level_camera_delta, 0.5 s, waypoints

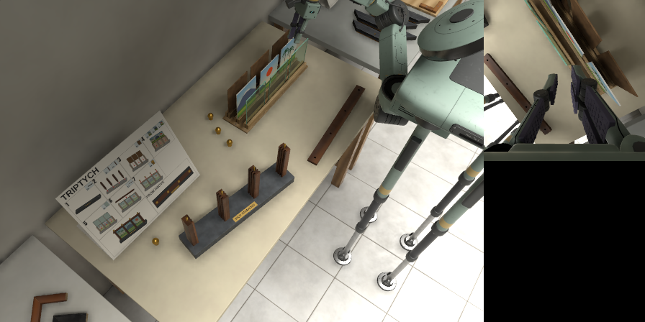R 198 1091 1218, -24 95 -22, -31 14 94, 20. Base. Camera 1360, 0 85 53, 100 0 0

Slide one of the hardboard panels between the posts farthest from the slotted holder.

R482517567494466529500 B500500500
